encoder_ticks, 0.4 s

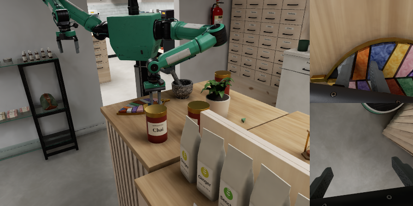R joints -13 126 24 132 122 -73 49, 393 -311 289, 0 0 -100, 0 100 0, 110. L joints 93 56 -114 118 -99 71 95, 490 274 35, 1 1 -100, 53 -85 0, 31. Torso joints 706. Base. Camera 1642 685 581, -86 -31 -41, -32 95 -5
1902,3484,2321,3550,3437,1222,2603,110,3106,2688,756,3388,918,2854,3124,31,706,0,0,2048

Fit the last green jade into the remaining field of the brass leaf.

1902,3484,2322,3551,3437,1222,2604,110,3149,2725,782,3390,969,2901,3051,71,706,0,0,2048
